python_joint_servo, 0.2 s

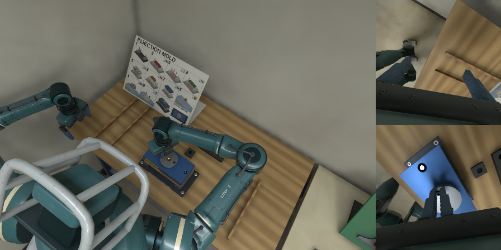R joints 105 32 -103 115 100 -81 35, 381 -84 134, 0 0 -100, 72 -69 0, 8. L joints 94 64 -84 115 95 -98 -48, 406 280 164, 0 0 -100, 99 -16 0, 110. Torso joints 404. Base. Camera -19 -206 1042, 53 5 -85, 21 -97 7
right.servo_j([1.840, 0.550, -1.791, 2.001, 1.754, -1.407, 0.608])
right.gripper.move(0.008)
left.servo_j([1.635, 1.116, -1.470, 2.002, 1.658, -1.702, -0.839])
left.gripper.move(0.110)
torso.move(0.404)
base.move(0.000, 0.000, 0.000)

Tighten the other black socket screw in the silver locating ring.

right.servo_j([1.865, 0.550, -1.818, 2.001, 1.768, -1.385, 1.060])
right.gripper.move(0.000)
left.servo_j([1.636, 1.114, -1.470, 2.000, 1.659, -1.704, -0.839])
